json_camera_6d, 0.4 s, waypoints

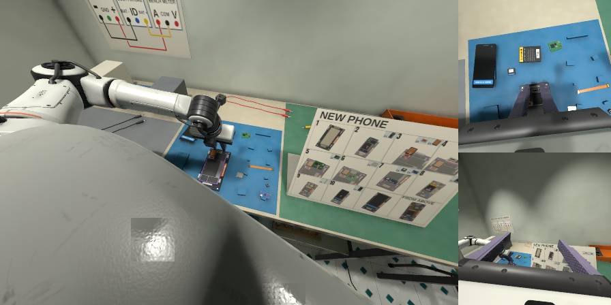R 369 60 24, -20 -74 64, 94 5 35, 128. L -38 -24 607, 9 28 96, 97 20 -15, 27. Base. Head 35 53. Camera 525, 0 -60 -80
{"right": {"position": [0.369, 0.060, 0.024], "rotation": [0.295, -0.665, -0.686, 0.935, 0.054, 0.350], "gripper": 0.128}, "left": {"position": [-0.038, -0.024, 0.607], "rotation": [0.230, -0.940, 0.253, 0.969, 0.198, -0.147], "gripper": 0.027}, "base": [0.000, 0.000, 0.000], "head": [0.613, 0.933]}

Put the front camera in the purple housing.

{"right": {"position": [0.369, 0.060, 0.024], "rotation": [0.295, -0.665, -0.686, 0.935, 0.054, 0.350], "gripper": 0.128}, "left": {"position": [0.041, 0.017, 0.562], "rotation": [0.590, -0.792, 0.158, 0.778, 0.506, -0.371], "gripper": 0.027}, "base": [0.000, 0.000, 0.000], "head": [0.611, 0.932]}
